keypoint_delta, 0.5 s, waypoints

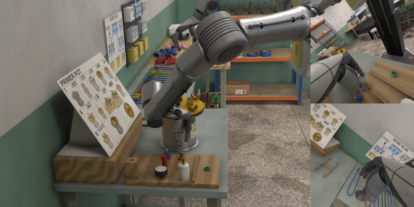R 122 384 1841, 0 100 0, -99 0 16, 44, tips 14 20 134, 26 81 135, 7 81 136, -11 44 71. L 62 585 1244, 4 100 5, -63 7 -77, 10, tips 15 -32 134, 16 -69 136, 7 -47 80, -11 -43 72. Base. Camera 687, -2 34 94, 100 6 0

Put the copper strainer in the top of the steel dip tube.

R500500500505500500496500501t500500500i500500500m500500500r500500500 L491538527504500506498500499t500500501i500500500m499500500r500500500 B500500500
